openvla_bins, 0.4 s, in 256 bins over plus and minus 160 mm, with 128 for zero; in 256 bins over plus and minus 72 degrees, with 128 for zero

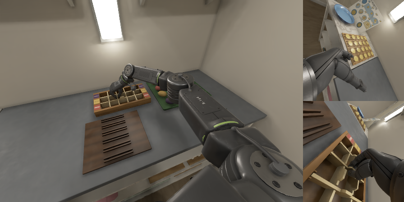R -215 -29 709, -15 58 80, -95 13 -28, 4, tips 12 30 104, 20 45 106, 5 47 105, -9 36 47, -18 35 43. L -708 290 127, 19 -44 87, 87 -34 -36, 81, tips 13 10 103, 18 -89 104, 3 -90 105, -11 -90 102, -24 -88 86. Base. Head -33 42. Camera 1358, 0 -74 -67

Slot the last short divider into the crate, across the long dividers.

128 128 128 128 128 128 67 128 121 128 128 137 128 128 135 128 128 128 131 128 128 130 128 128 128 128 128 128 255 128 128 128 128 128 128 128 128 128 128 128 128 128 128 128 128 128 128 128 128
